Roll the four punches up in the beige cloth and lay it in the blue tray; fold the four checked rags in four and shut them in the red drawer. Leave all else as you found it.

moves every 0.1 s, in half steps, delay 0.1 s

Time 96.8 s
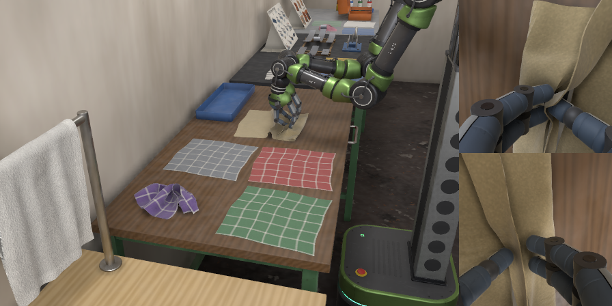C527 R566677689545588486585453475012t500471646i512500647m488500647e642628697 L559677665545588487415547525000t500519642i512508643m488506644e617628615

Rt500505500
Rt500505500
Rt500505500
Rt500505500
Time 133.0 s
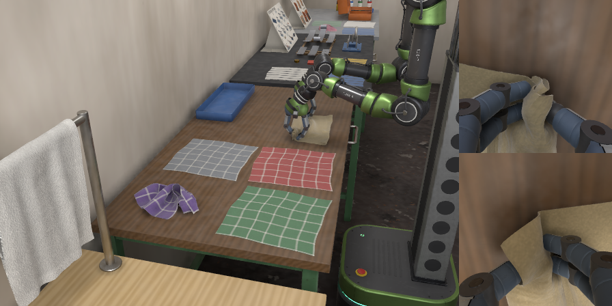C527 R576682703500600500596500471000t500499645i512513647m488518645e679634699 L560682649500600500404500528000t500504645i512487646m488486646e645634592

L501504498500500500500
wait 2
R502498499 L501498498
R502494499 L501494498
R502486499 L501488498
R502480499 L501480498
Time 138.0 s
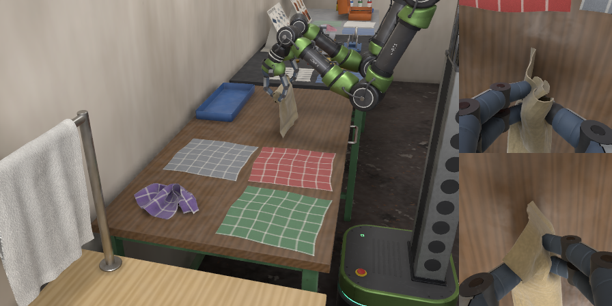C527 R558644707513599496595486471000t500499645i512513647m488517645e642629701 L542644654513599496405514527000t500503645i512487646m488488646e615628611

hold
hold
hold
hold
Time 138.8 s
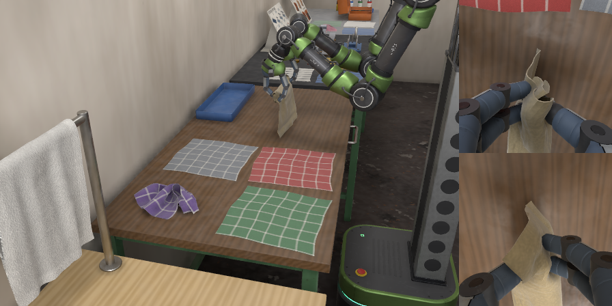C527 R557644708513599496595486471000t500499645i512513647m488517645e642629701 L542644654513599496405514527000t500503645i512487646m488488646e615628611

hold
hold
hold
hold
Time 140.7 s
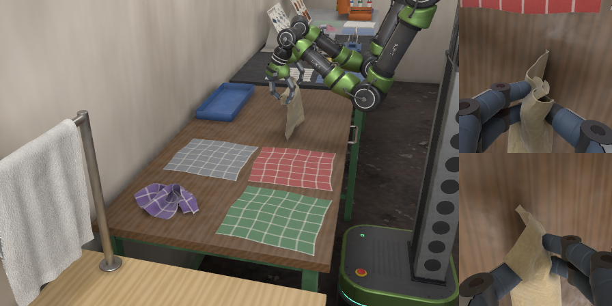C527 R565647705526596492592473472000t500499645i512513647m488517645e644629701 L549647652525596492407527527000t500503645i512487646m488488646e616628611

R537540490490500465500 L537540490490500465500
R535544490490500465500 L537544490490500463500
R535546490488500466500 L536546488490500463500
R535546490488500464500 L534546488490500463500
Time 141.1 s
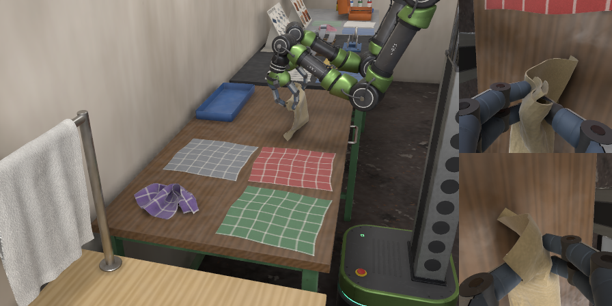C527 R571653704542590487586456474000t500499645i512513647m488517645e642629701 L555653651542590487414544525000t500503645i512487646m488488646e615628611

R537546490488500464500 L534546488490500463500
R537546490490500463500 L535546490490500463500
R537546490490500463500 L534546488490500463500
R535544492489500462500 L536546488490500463500
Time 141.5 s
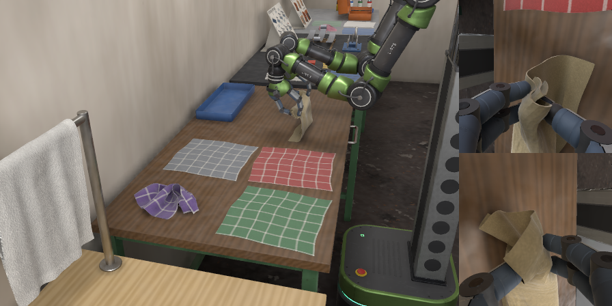C527 R576660702558579482576439477000t500499645i512514647m488517645e641628702 L560660649558579482424561522000t500503645i512487646m488488646e613627612

R535544492487500462500 L536544488489500462500
R537544490487500462500 L537544490489500462500
R538544489487500462500 L537544490489500462500
R538544489489500462500 L538544487489500462500
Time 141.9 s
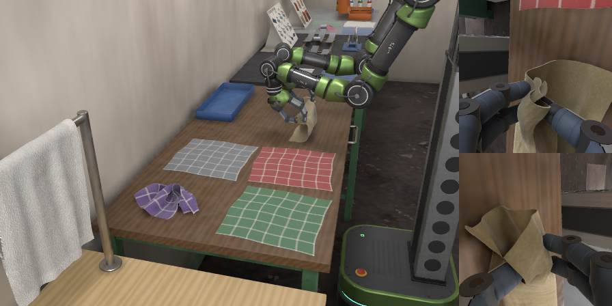C527 R581667700573565478562424481000t500499645i512514647m488517645e638627702 L565667648573565478437576518000t500502644i512487647m488488646e611626613

R538542489489500462500 L540544487489500462500t500472481
R540542489490500463500 L540540487490500463500
R537536490491500467500 L536536488491500467500
R531528493493500475500 L530528489492500473500
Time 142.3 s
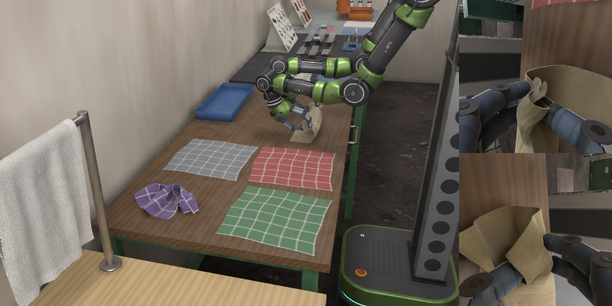C527 R587673699584548475546412486000t500500644i512514647m488517645e635626703 L571673646584548475454588513000t500502644i512487647m488488646e608624614

R522516496495500483500
L513508494
hold
R506500498
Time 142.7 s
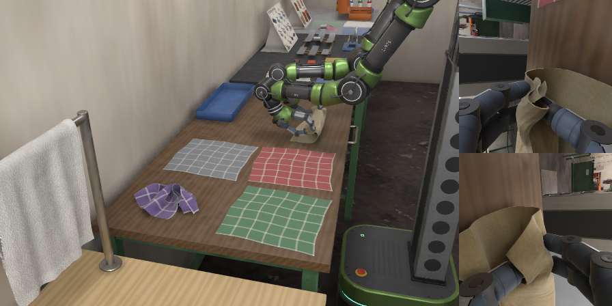C527 R590676698588539474538408488000t500500644i512514647m488517645e633625703 L574676645588540474462592511000t500502644i512487647m488488646e606623615

hold
R504500499
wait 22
R506502498499500502500 L506502498501500502500
R508506498500500506500 L508506498501500504500
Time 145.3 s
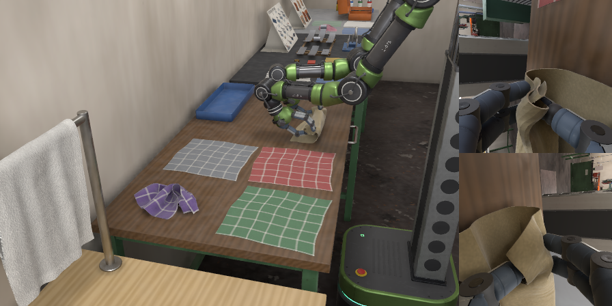C527 R590676698588539474537408488000t500500644i512514647m488517645e633625703 L574676645588540474462592511000t500502644i512487647m488488646e606623615

R510510497502500508500 L510510497502500508500
R512510497503500510500 L512510497502500508500
R510508497 L509508495
L505504496501500504500
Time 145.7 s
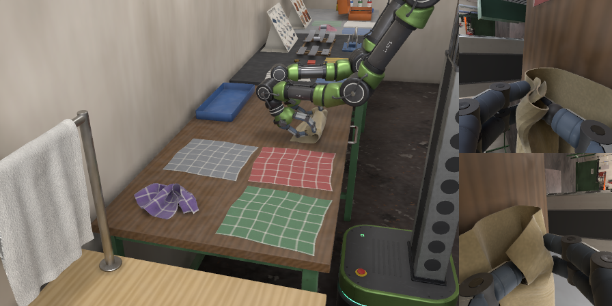C527 R590677698586543474541410487000t500500644i512514647m488517645e635626703 L575677645587543474459590512000t500502644i512487647m488488646e607624614

hold
hold
L504500499
hold
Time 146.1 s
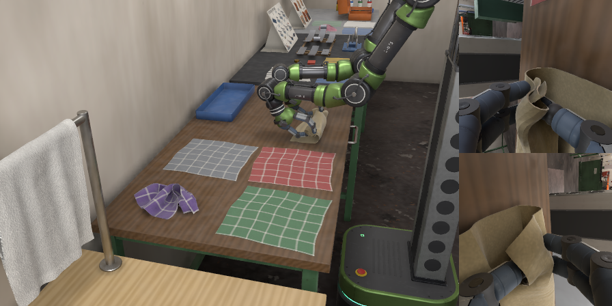C527 R591678698586544474542410487000t500500644i512514647m488517645e636626703 L575678645586544474458590512000t500502644i512487647m488488646e608625614

hold
Rt500522485i500477489m500485494 Lt500478485i500521490m500518491
Rt500503495i500490495m500493498 Lt500496495i500509496m500507497
Rt500485500i500502498m500500501 Lt500513500i500497499m500496500
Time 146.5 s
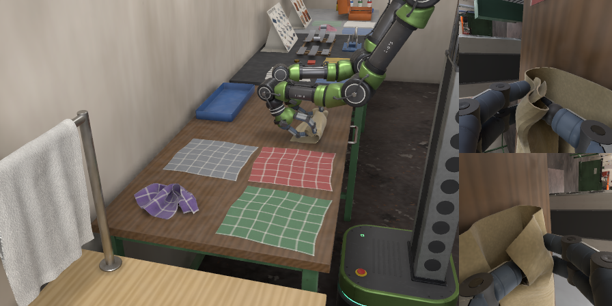C527 R591678698586544474542410487000t500499644i512514647m488517645e636626703 L575678645586544474458590512000t500502644i512487647m488488646e608625614

Rt500481501i500505499m500502502 Lt500518502i500494500m500493501
Rt500481501i500508500m500505502 Lt500518502i500492501m500490502
Rt500487501i500506501m500503501 Lt500512501i500494501m500494501
Rt500490501i500502501 Li500498500
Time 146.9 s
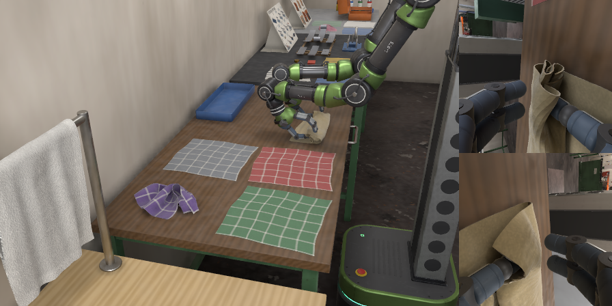C527 R591677698586544474542410487019t500482645i512518646m488519646e636626703 L575677645586544474458590512019t500518645i512482647m488482647e608625614

Lt500506501
Lt500505501
Rt500495501
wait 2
Rt500496501 Lt500503500
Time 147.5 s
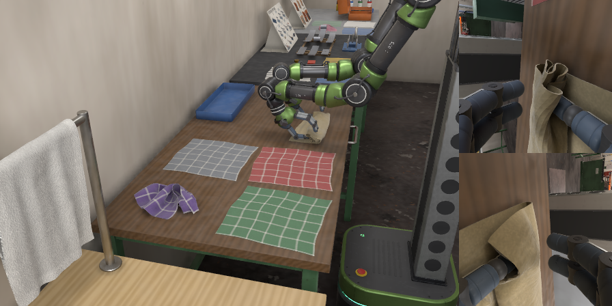C527 R591677698585545474543411487024t500478645i512519647m488519647e636626703 L575677645586545474457589512023t500521646i512481646m488481647e609625614

hold
Rt500497501
Lt500503500
Rt500498500
Lt500503500
Rt500498500
Rt500498500
R499502502499500498500t500498500 L498502499t500503501
R493500506500500500500 L489502499500500500500
R482498511501500504500t500498500 L479498500501500504500
R473492516502500506500 L467492501502500508500t500502500
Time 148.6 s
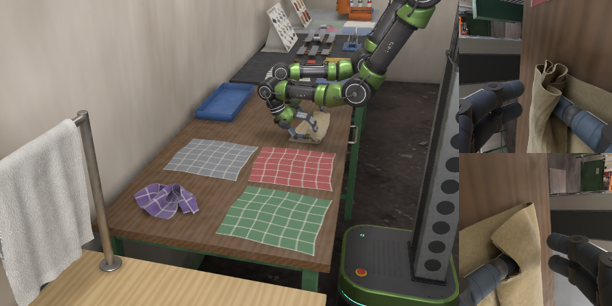C527 R590677698585545474544411487023t500479646i512519647m488519647e636626703 L574677645585545474457589512023t500521646i512481646m488481647e608625614

R466488520503500510500t500499500 L461488501503500510500t500501500
R466482520503500512500 L461482503503500512500
R471482516503500512500t500502500 L469482500503500512500t500498500
L482486501
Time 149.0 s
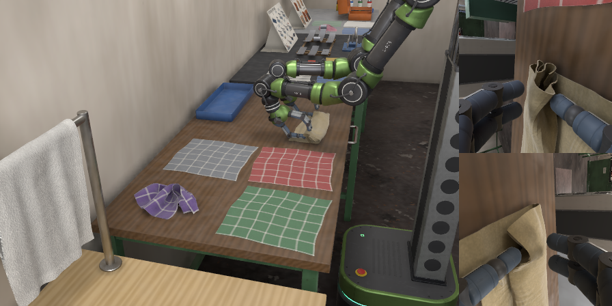C527 R585676701583550475548413486024t500478646i512519647m488519647e633625703 L568676645583550475452587514025t500523646i512481646m488481647e606624614

R493492504
hold
hold
hold
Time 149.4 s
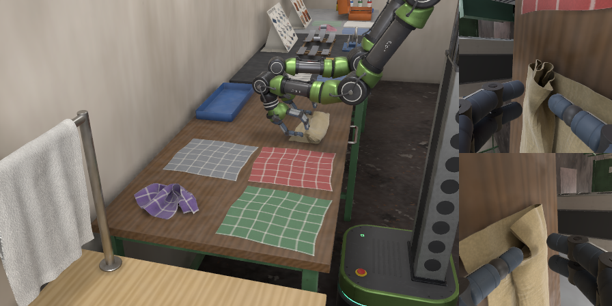C527 R583675702582552475550414485023t500479646i512519647m488519647e633625704 L566675645582552475450585514023t500521646i512481646m488481647e605623615

hold
hold
hold
L504500499
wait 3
R496490501503500512500t500493500i500507500m500507500 L496490501503500512500t500507499i500492500m500493500
R490482503507500523500t500484500i500516500m500516500 L490480503506500521500t500515499i500484500m500484500
R487472504512500534500t500477500i500523500m500523500 L487470504509500533500t500523500i500476500m500477500
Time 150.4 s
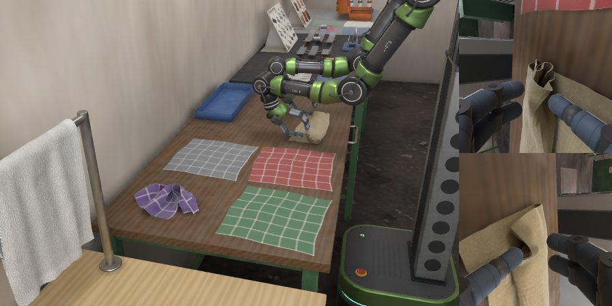C527 R583674702581552475550415485024t500479646i512520647m488520647e633625704 L566675645581553475449585515025t500522646i512480646m488480647e606623614

R488466501513500540500t500480500i500521500m500521500 L487464504513500540500t500520500i500479500m500479500
R488464501514500542500 L491464505514500544500
R492466500513500544500 L493466504514500544500
R496474499513500544500 L497474505513500544500
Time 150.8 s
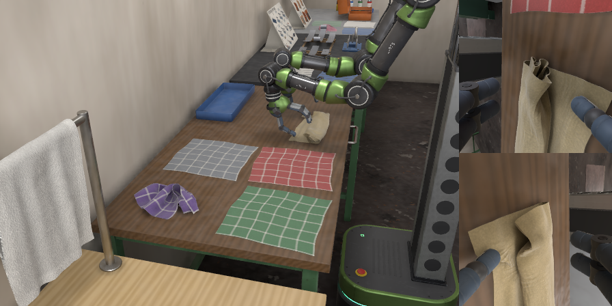C527 R580670703568571480568429480072t500455646i512544647m488544647e641628702 L564670646568571480432571520072t500545646i512456647m488456647e614627611

R499480498513500544500 L501482502513500544500
R505488495513500544500t500499500 L507488502513500544500
R509492493513500544500 L510492499513500544500
R514496492513500544500 L516494499513500544500
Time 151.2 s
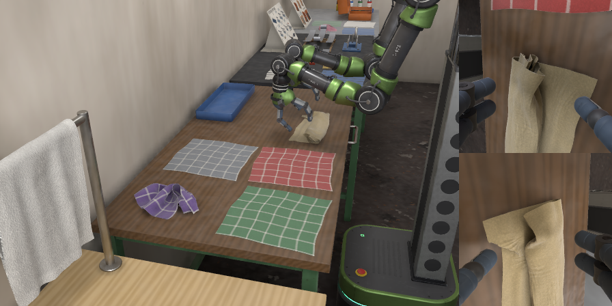C527 R579667703552584484581446476074t500454646i512545647m488545647e649631701 L563668647552584484419554524074t500546645i512455647m488455647e620630607

R516496491513500544500 L520496496513500544500
R522498490514500544500 L524498495513500544500
R524498489514500544500 L528498496514500544500
R530498487513500544500 L532498495514500544500
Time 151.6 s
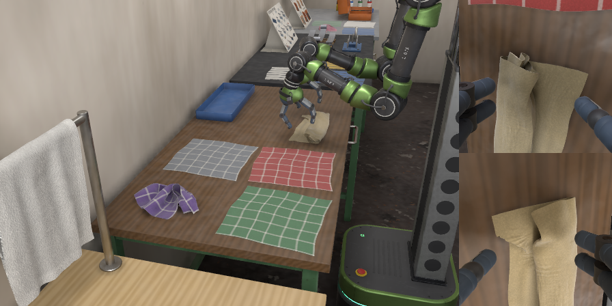C527 R581667702531595490591468473075t500453646i512545647m488545647e662633700 L565667647531595490409532527074t500546645i512455647m488455647e632633601

R532498487513500544500 L534498495514500544500
R532498487511500538500 L534498495511500538500
R526498489509500531500 L527498494509500531500
R519498493506500521500 L520498496505500519500
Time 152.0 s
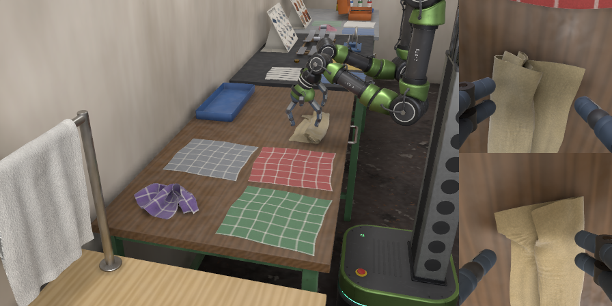C527 R585667700509600497595491472075t500453646i512545647m488545647e679634700 L569667646509600497404509528074t500546645i512455647m488455647e646634591

hold
L504500499
L502500499501500502500
hold
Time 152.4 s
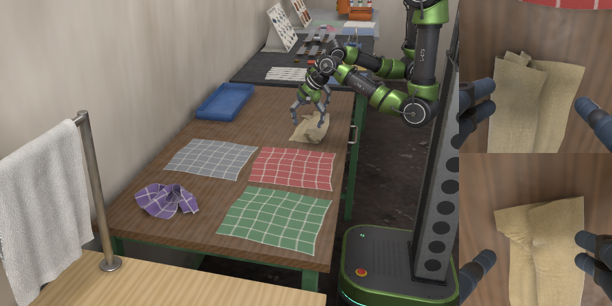C527 R587667699500600500596500471075t500453646i512545647m488545647e687633700 L571667646500600500404500528074t500546645i512455647m488455647e651634587

hold
R512506497t500495500i500505500m500505500 L510506497t500504500i500496500m500496500
R522514496t500494500i500506500m500506500 L517514493t500506500i500494500m500494500
R533526493 L524526491
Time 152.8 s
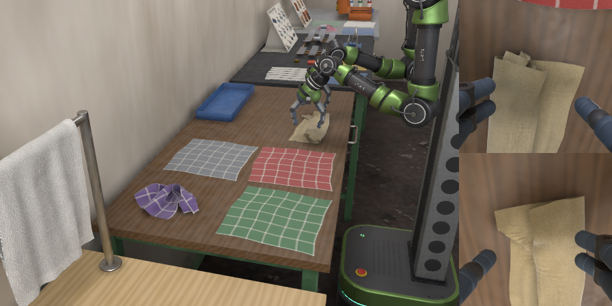C527 R587667699500600500596500471076t500453646i512546647m488546647e687633700 L571667646500600500404500528075t500547645i512454647m488454647e651634587

R540534493m500503500 L530534487
R535540492 L528540488
R527542494 L523542492t500501500
R517540495 L513540494
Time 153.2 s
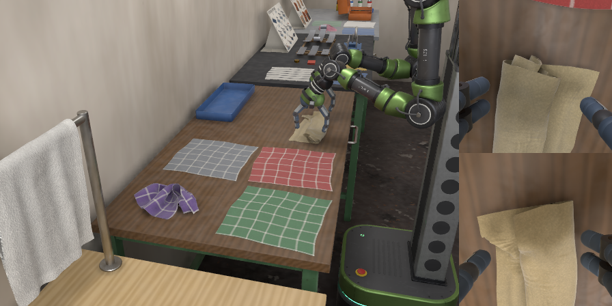C527 R592672698500600500596500471086t500448646i512551647m488551647e693632701 L574672644500600500404500528085t500552645i512449647m488449647e655633583

R510538497 L508538498
R506536498 L504536499
R504534499 L504534499
R502528499 L504528499
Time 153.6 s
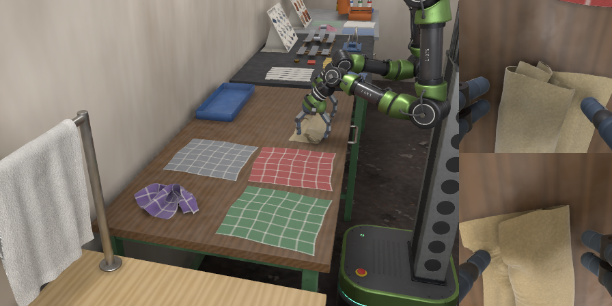C527 R593678698500600500596500471086t500448646i512551647m488551647e696631702 L576678644500600500404500528086t500552645i512449647m488449647e656632582

R502522499 L502520499
L502512499
hold
hold
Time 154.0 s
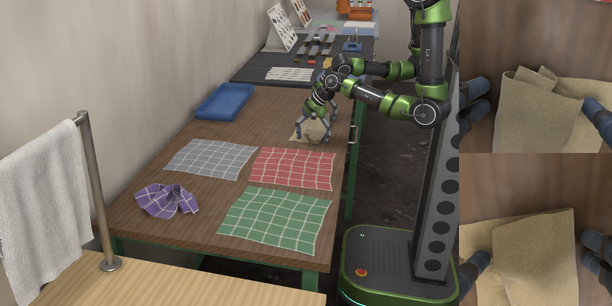C527 R594682698500600500596500471086t500448646i512551647m488551647e696631702 L576682644500600499404500528086t500552645i512449647m488449647e657632581

hold
Rt500503500i500497500m500496500 L502500499t500496500i500504500m500504500
Rt500504500i500496500 Lt500495500i500505500m500505500
Rm500495500 Lt500495500i500505500
Rt500504500i500496500m500495500 Lt500495500i500505500m500505500
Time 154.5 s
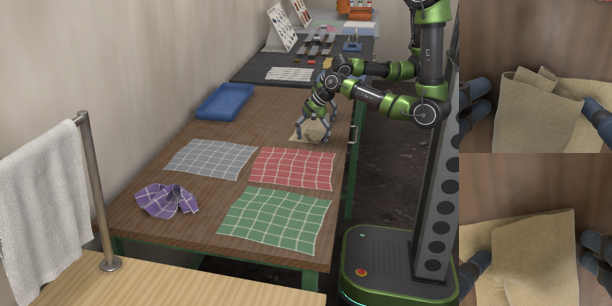C527 R594682698500600500596500471082t500450646i512550647m488549647e696631702 L576682644500600500404500528082t500550645i512451647m488451647e657632581

Rt500504500i500496500m500495500 Lt500495500i500505500m500505500
Rt500504500i500496500m500495500 Lt500495500i500505500m500505500
Rt500504500i500496500m500495500 Lt500495500i500505500m500505500
Rt500504500i500496500m500495500 Lt500495500i500505500m500505500
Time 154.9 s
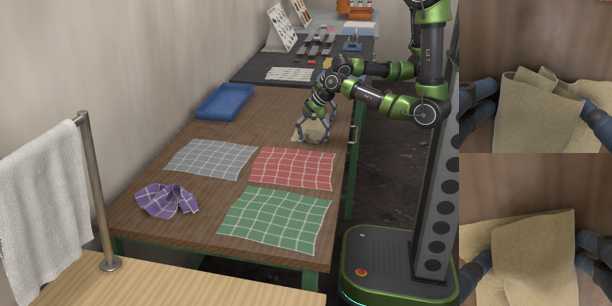C527 R594682698500600500596500471074t500454646i512546647m488543647e696631702 L576682644500600500404500528071t500544645i512457646m488455647e657632581

Rt500504500i500495500m500495500 Lt500495500i500505500m500505500
Rt500505500i500495500m500495500 Lt500495500i500505500m500505500
Rt500505500i500495500m500495500 Lt500495500i500505500m500505500
Rt500505500i500495500m500495500 Lt500495500i500505500m500505500
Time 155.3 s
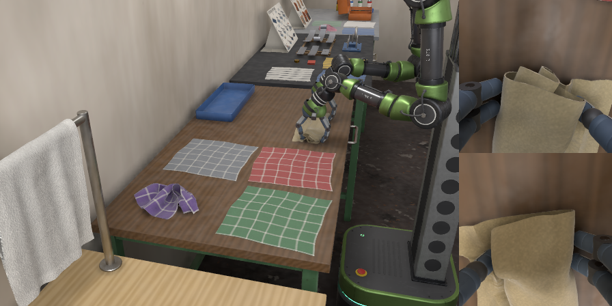C527 R594682698500600500596500471065t500458646i512542647m488538647e696631702 L576682644500600500404500528061t500539645i512462647m488459646e657632581

Rt500505500i500495500m500495500 Lt500495500i500505500m500505500
R500500500t500505500i500495500m500495500 Lt500495500i500505500m500505500
Rt500505500i500495500m500495500 Lt500495500i500505500m500505500
Rt500505500i500495500m500495500 Lt500495500i500505500m500505500
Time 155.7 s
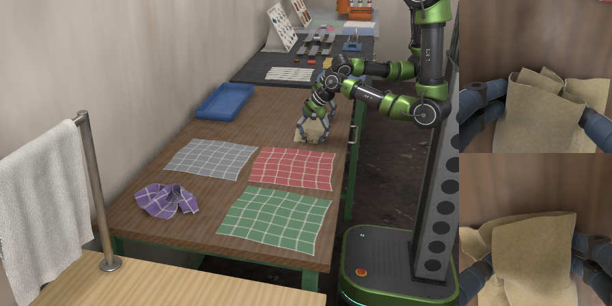C527 R594682698500600500596500471054t500464646i512537647m488533647e696631702 L576682644500600500404500528051t500534645i512467647m488464647e657632581

R500500500t500506500i500495500m500495500 L502500499t500495500i500505500m500505500
Rt500506500i500495500m500494500 Lt500495500i500505500m500505500
Rt500506500i500495500m500494500 L504500499t500495500i500505500m500505500
Rt500506500i500494500m500494500 Lt500495500i500505500m500505500
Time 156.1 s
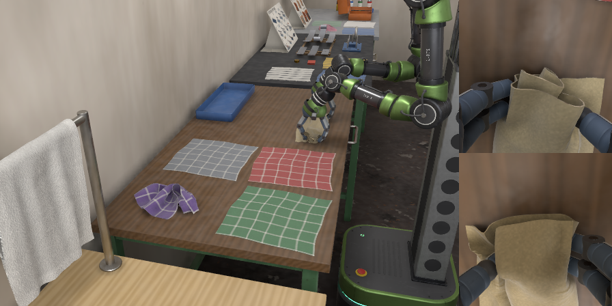C527 R593682698499600500596500471043t500469646i512532647m488528647e696631702 L576682644500600500404500528041t500529645i512473647m488468647e657632581

R500500500t500506500i500494500m500494500 Lt500495500i500505500m500505500
Rt500506500i500494500m500494500 Lt500495500i500505500m500505500
Rt500506500i500494500m500494500 Lt500495500i500505500m500505500
Rt500506500i500494500m500494500 Lt500495500i500505500m500505500
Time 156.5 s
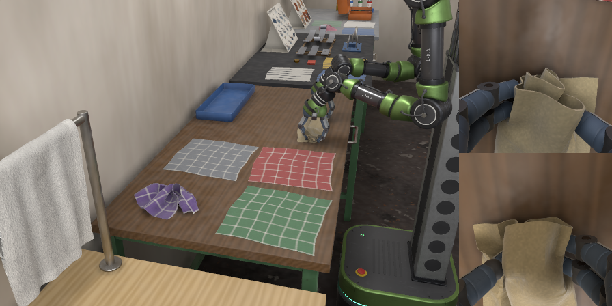C527 R593682698499600500596500471031t500476646i512525647m488522647e696631702 L577682644500600500404500528030t500523645i512478647m488473647e657632581

Rt500506500i500494500m500493500 Lt500495500i500505500m500506500
Rt500506500i500494500m500493500 Lt500495500i500505500m500506500
Rt500506500i500494500m500493499 Lt500495500i500505500m500506500
Rt500506500i500494500m500492499 Lt500495500i500505500m500506500
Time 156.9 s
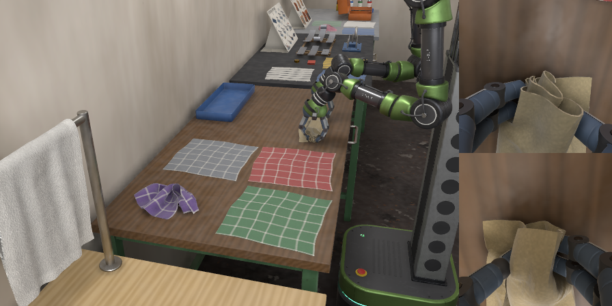C527 R593682698500600500596500471018t500483646i512519647m488517648e696631702 L577682644500600500404500528020t500518645i512483647m488477647e657632581

Rt500506500i500494500m500492499 Lt500495500i500505500m500506500
Rt500506499i500494499m500493499 L500502500t500495500i500506500m500507499
Rt500506499i500494499m500493499 Lt500495500i500506500m500507499
Rt500507500i500494500m500492499 Lt500494499i500507499m500507499
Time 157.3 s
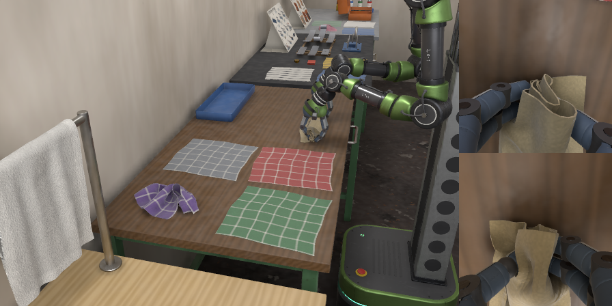C527 R593682698500600500596500471007t500488646i512513647m488513648e696631702 L577682644500600500404500528012t500513646i512488647m488480648e657632581

Rt500501500i500494500m500497499 Lt500499499i500508499m500507499
Rt500501499i500493499 Li500508499m500507499
Ri500491498 Li500503499m500507499
Ri500491498 Lm500507499
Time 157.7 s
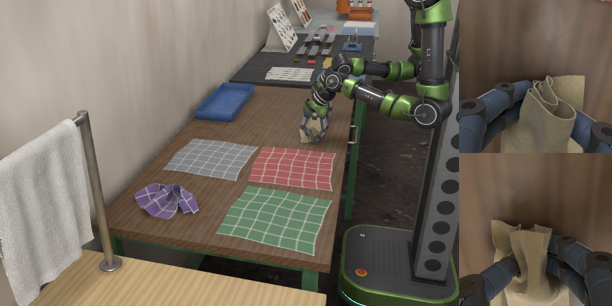C527 R593682698500600500596500471006t500488647i512510648m488512648e696631702 L577682644500600500404500528009t500513646i512490648m488484648e657632581

Ri500492499 Lt500499500m500508499
Rt500509497i500493497m500492497
Rt500520491i500485493m500484493 Lm500508499
R498498501t500530483i500477487m500476488 L498498501m500509499
R498490501499500498500t500532480i500474485m500473486 L498492501500500500500t500498499
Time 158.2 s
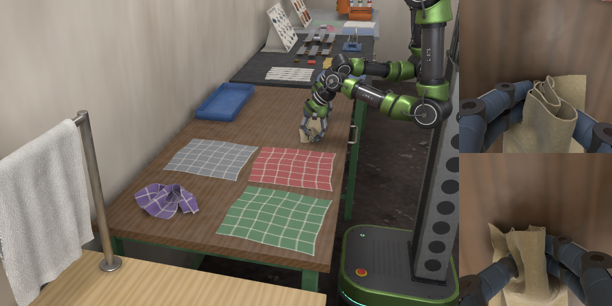C527 R593682698500600500596500471004t500488646i512508648m488511647e696631702 L577682644500600500404500528009t500515646i512490648m488487648e657632581

R498480499 L498482501499500498500m500510498
R496468499499500496500 L496470501499500496500t500492497i500507497m500508496
R496462499499500496500 L497462503t500482492i500515494m500515493
R494458500498500494500 L497458503499500496500t500472485i500522489m500522488
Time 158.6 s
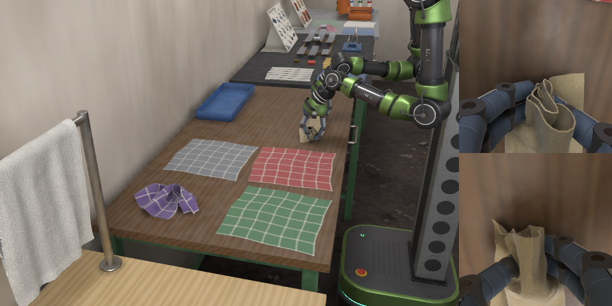C527 R593680698501600500596499471002t500489646i512508648m488510647e695632702 L577680644501600499404501528006t500514646i512491647m488491648e657632581

R494458500 L499458502498500494500t500470481i500523487m500525485
R494456502498500494500 L496458501498500494500t500471482
R488456503497500488500 L490458503497500488500m500524486
R483454505495500481500 L485456504495500481500
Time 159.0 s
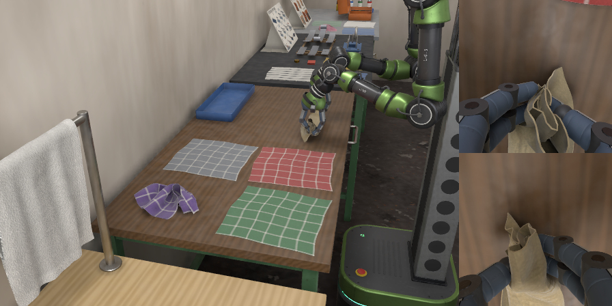C527 R592674698504600499596496471002t500489646i512508648m488510647e692632701 L576674644504600499404504528000t500510644i512494646m488493647e654633584

R471456508492500473500 L473456508492500473500
R460456511488500466500 L460456511491500467500
R450460514488500464500 L450458514490500463500
R447462517487500462500 L444460516489500462500
